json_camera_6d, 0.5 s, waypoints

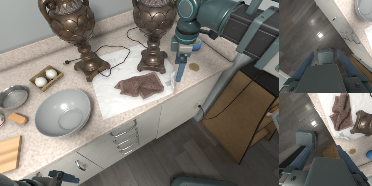R 147 -90 577, 4 56 82, 10 -82 56, 80. L -169 258 355, 4 56 82, 10 -82 56, 80. Camera 703, -4 -56 -83
{"right": {"position": [0.147, -0.090, 0.577], "rotation": [-0.994, -0.062, 0.091, 0.103, -0.823, 0.558], "gripper": 0.080}, "left": {"position": [-0.169, 0.258, 0.355], "rotation": [-0.994, -0.062, 0.091, 0.103, -0.823, 0.558], "gripper": 0.080}}

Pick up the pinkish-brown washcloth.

{"right": {"position": [0.140, -0.105, 0.588], "rotation": [-0.987, -0.130, 0.091, 0.159, -0.819, 0.552], "gripper": 0.080}, "left": {"position": [-0.169, 0.259, 0.355], "rotation": [-0.994, -0.062, 0.091, 0.103, -0.823, 0.558], "gripper": 0.080}}
